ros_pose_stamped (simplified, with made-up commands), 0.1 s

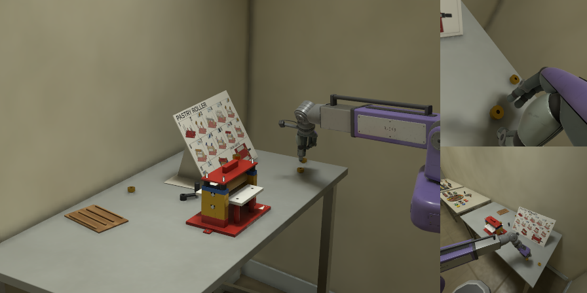R 593 -421 938, 0 1 -100, 16 -99 0, 40, tips 14 20 122, 24 75 123, 7 75 123, -9 31 78, -18 32 71. Base. Camera 73 1976 1800, 31 -89 -32, -94 -34 1
pose: {position: {x: 0.5930, y: -0.4207, z: 0.9384}, orientation: {x: -0.997, y: -0.081, z: 0.000, w: 0.003}}
gripper: {position: 0.0401}
thumb: {thumb_x: 0.0144, thumb_y: 0.0201, thumb_z: 0.1221}
index: {index_x: 0.0240, index_y: 0.0754, index_z: 0.1232}
middle: {middle_x: 0.0065, middle_y: 0.0751, middle_z: 0.1229}
ring: {ring_x: -0.0085, ring_y: 0.0314, ring_z: 0.0784}
little: {little_x: -0.0182, little_y: 0.0323, little_z: 0.0706}
base: {forward: 0.0000, left: 0.0000, turn_left: 0.000}

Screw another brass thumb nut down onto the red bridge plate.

pose: {position: {x: 0.5833, y: -0.4467, z: 0.9283}, orientation: {x: -0.995, y: -0.097, z: -0.001, w: -0.001}}
gripper: {position: 0.0402}
thumb: {thumb_x: 0.0146, thumb_y: 0.0207, thumb_z: 0.1219}
index: {index_x: 0.0240, index_y: 0.0753, index_z: 0.1232}
middle: {middle_x: 0.0069, middle_y: 0.0755, middle_z: 0.1230}
ring: {ring_x: -0.0085, ring_y: 0.0313, ring_z: 0.0773}
little: {little_x: -0.0177, little_y: 0.0325, little_z: 0.0708}
